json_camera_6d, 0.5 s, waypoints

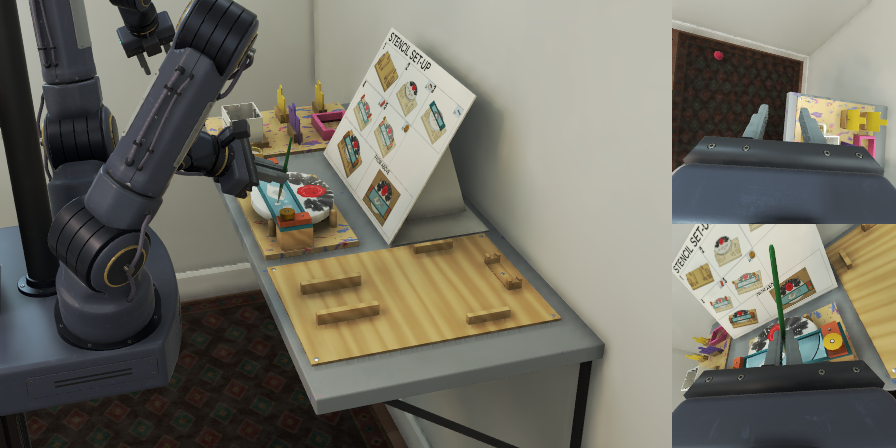R -98 -87 1707, 75 18 64, 23 83 -51, 5. L -381 -345 2108, 9 49 87, 92 -38 12, 45. Base. Camera 838, -1 -88 -47
{"right": {"position": [-0.098, -0.087, 1.707], "rotation": [0.618, -0.530, -0.581, 0.234, 0.829, -0.508], "gripper": 0.005}, "left": {"position": [-0.381, -0.345, 2.108], "rotation": [-0.385, -0.785, 0.486, 0.918, -0.378, 0.116], "gripper": 0.045}, "base": [0.000, 0.000, 0.000]}

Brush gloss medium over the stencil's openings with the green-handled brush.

{"right": {"position": [-0.096, -0.082, 1.700], "rotation": [0.619, -0.534, -0.576, 0.232, 0.825, -0.515], "gripper": 0.000}, "left": {"position": [-0.381, -0.345, 2.108], "rotation": [-0.385, -0.785, 0.485, 0.918, -0.378, 0.117], "gripper": 0.045}, "base": [0.000, 0.000, 0.000]}
